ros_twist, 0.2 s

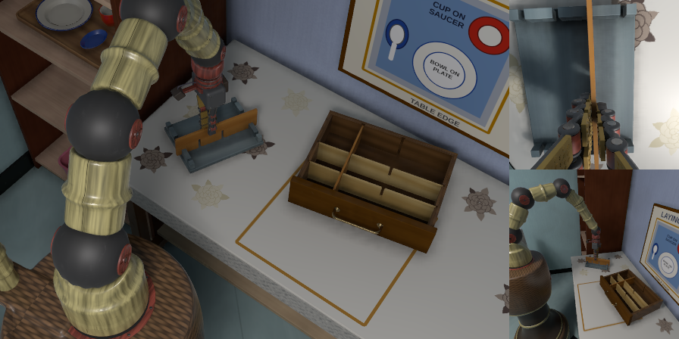R 625 120 77, -1 -1 -100, -56 -83 1, 4. Base. Camera -355 -478 1471, 53 25 -81, 46 -88 3

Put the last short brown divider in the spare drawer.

twist: {linear: {x: 0.001, y: 0.002, z: 0.010}, angular: {x: 0.00, y: 0.00, z: 0.00}}
gripper: {position: 0.000}
cmd_vel: {linear: {x: 0.000, y: 0.000}, angular: {z: 0.00}}
